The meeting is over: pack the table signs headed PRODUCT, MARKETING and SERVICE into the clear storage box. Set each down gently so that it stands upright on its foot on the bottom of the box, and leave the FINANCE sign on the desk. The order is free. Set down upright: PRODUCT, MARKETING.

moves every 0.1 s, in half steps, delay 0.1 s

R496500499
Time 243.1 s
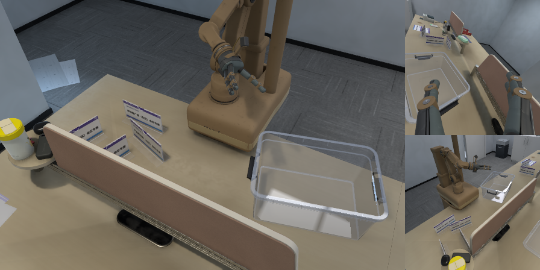C546 R530637423547529416428458445106t500437622i510562623m490562623e531608514

R484506494503502503500t500506500i500494500m500494500
R465516488506506508500t500512500i500489500m500489500
R444524482511510512500i500489500m500489500
R428532479514512515500t500510499i500490499m500490499
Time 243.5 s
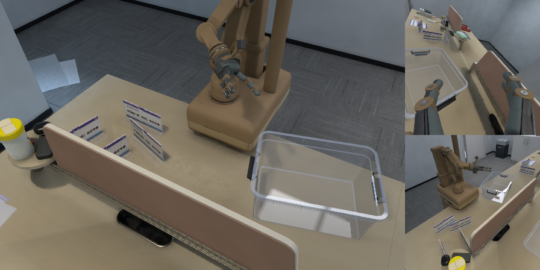C546 R525639422543534416428457446095t500445623i510554624m490554624e531607512

R415538481515512516500t500507499i500490499m500490499
R408542486517512517500t500506500i500489500m500489500
R407546493518512516500t500505500i500488500m500488500
R408548499519512514500t500506500i500488500m500488500
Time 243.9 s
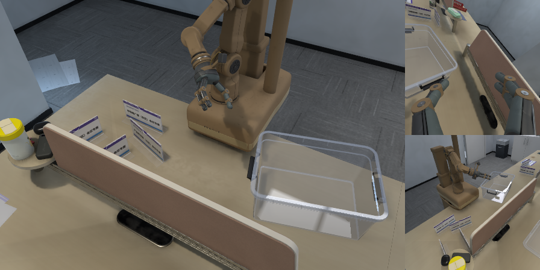C546 R507648418531548418429455446074t500453622i510542623m490542623e525604501

R408548504519510514500t500507500i500488500m500488500
R409550513519510514500t500508500i500488500m500488500
R411550520519508514500t500509500i500494500m500494500
R412552524519508512500t500509500i500495500m500495500
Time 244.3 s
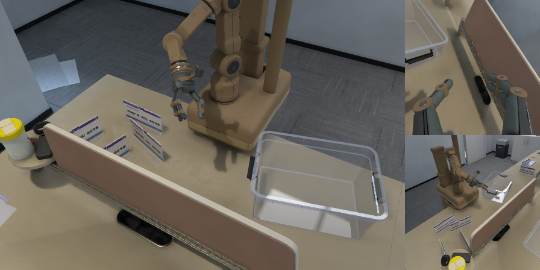C546 R487659420521561424430455445053t500461622i510529623m490529623e516603492

R415554529518508510500t500509500i500496500m500496500
R419554535519508509500t500510500
R422554540519506509500t500509498i500492498m500492498
R426556544519504509500t500502500i500499500m500499500
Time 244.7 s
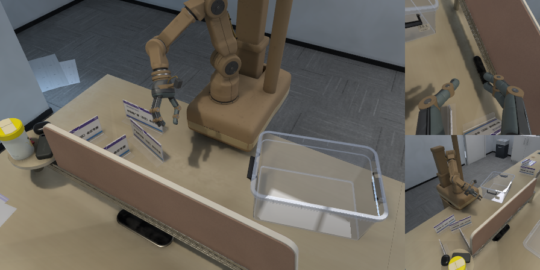C546 R469671427513572432430458442038t500472622i510525623m490525623e505604487

R429558550519504506500t500504500i500497500m500497500
R434558554519504506500t500500501i500502501m500502501
R440558559517504505500
R444558563519502503500
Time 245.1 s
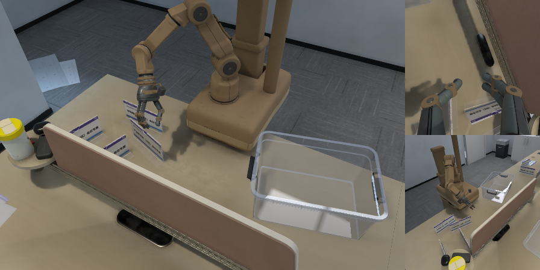C546 R454684438508581442431463438032t500476622i510522623m490522623e493608485

R447560566519502503500
R452562567517502502500
R459560568516502500500
R466556566516500500500
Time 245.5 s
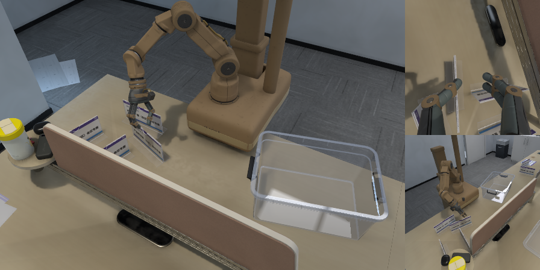C546 R444697453507587452430470435034t500475622i510523623m490523623e483615487

R475546555513500501500
R483536544510500501500
R490524529
R495512514503500500500
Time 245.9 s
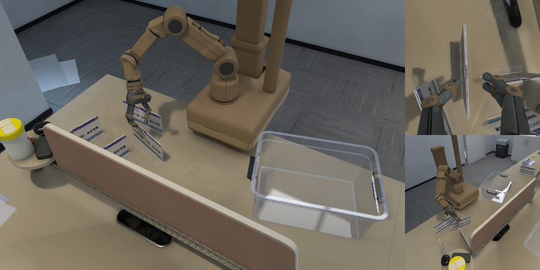C546 R439706464508591458430475433034t500475622i510523623m490523623e476621490

R498504506503500500500
hold
R499500499
hold
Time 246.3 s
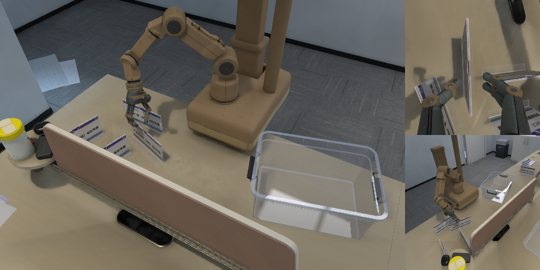C546 R438707465508591460430476433034t500475622i510523623m490523623e475621491

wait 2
R505526491500502500500t500504500i500496500m500496500
R510550482t500505500i500495500m500495500
R512556481500502500500t500505500i500495500m500495500
R512552484t500505500i500495500m500495500
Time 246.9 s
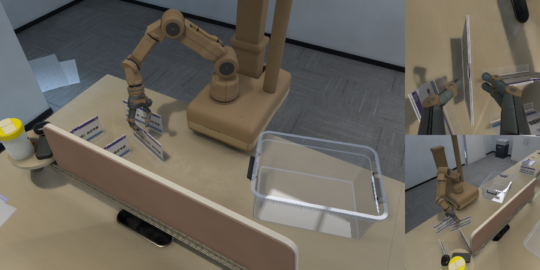C546 R440713464507591459430476433029t500478622i510521623m490521623e473624490

R509540490t500505500i500495500m500495500
R507526493t500505500i500495500m500495500
R501512496t500505500i500495500m500495500
R499504499t500505500i500495500m500495500
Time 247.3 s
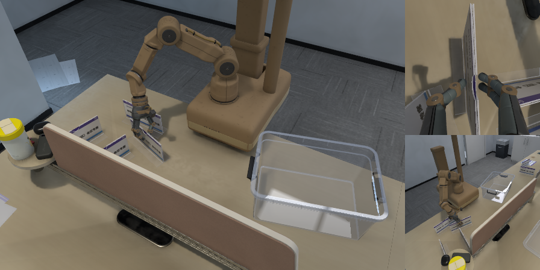C546 R442722461507591459429476434017t500484622i510515623m490515623e470628488

R500500500t500505500i500495500m500495500
Rt500505500i500495500m500495500
Rt500505500i500494500m500494500
Rt500506500i500494500m500494500
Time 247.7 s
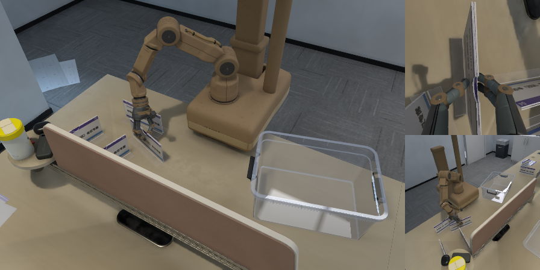C546 R442722461507591459429476434007t500489622i510510623m490510623e470628488

Rt500501500i500499500m500494500
Rt500512494i500490495m500491496
Rt500524485i500481489m500483490
Rt500531476i500474484m500476484
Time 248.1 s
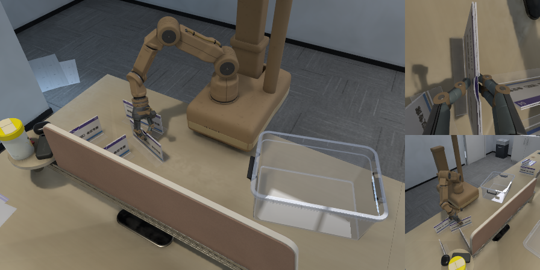C546 R442722461507591459429476434002t500491623i510508624m490506624e470628488

hold
Rt500530478m500476485
Rt500529479
R499498499m500475484
